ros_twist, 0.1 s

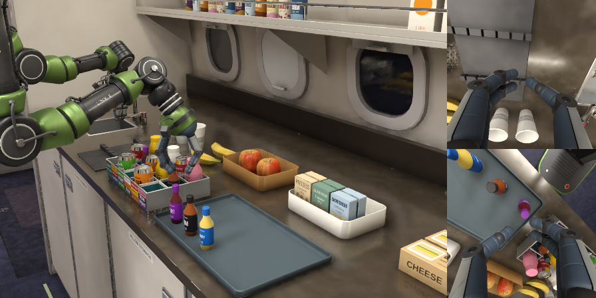R 457 -253 149, 0 1 -100, -59 81 1, 26, tips 0 -22 146, 12 21 146, -12 21 147. L 636 373 127, 0 0 -100, 16 99 0, 12, tips 0 15 145, 12 -14 147, -12 -14 146. Base. Camera -192 -1174 579, 62 72 -32, 76 -65 -1

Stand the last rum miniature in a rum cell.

right_twist: {linear: {x: -0.047, y: -0.148, z: 0.000}, angular: {x: 0.00, y: 0.00, z: 0.00}}
right_gripper: {position: 0.027}
right_thumb: {thumb_x: 0.000, thumb_y: 0.000, thumb_z: 0.000}
right_index: {index_x: 0.000, index_y: 0.000, index_z: 0.000}
right_middle: {middle_x: 0.000, middle_y: 0.000, middle_z: 0.000}
left_twist: {linear: {x: 0.000, y: 0.000, z: 0.000}, angular: {x: 0.00, y: 0.00, z: 0.00}}
left_gripper: {position: 0.012}
left_thumb: {thumb_x: 0.000, thumb_y: 0.000, thumb_z: 0.000}
left_index: {index_x: 0.000, index_y: 0.000, index_z: 0.000}
left_middle: {middle_x: 0.000, middle_y: 0.000, middle_z: 0.000}
cmd_vel: {linear: {x: 0.000, y: 0.000}, angular: {z: 0.00}}
